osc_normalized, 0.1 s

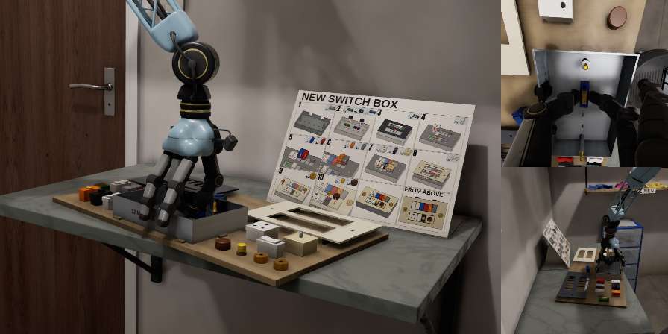R 603 -332 55, -1 -1 -100, -97 23 0, 11, tips 0 -18 175, 30 101 174, 0 16 178, -30 95 176. Camera -355 -970 374, 86 46 -20, 48 -88 4

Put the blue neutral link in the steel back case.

[0.000, 0.001, -0.017, -0.002, -0.007, -0.005, 1.00, 0.000, 0.000, 0.000, 0.000, 0.000, 0.000, 0.000, 0.000, 0.000, 0.000, 0.000, 0.000]
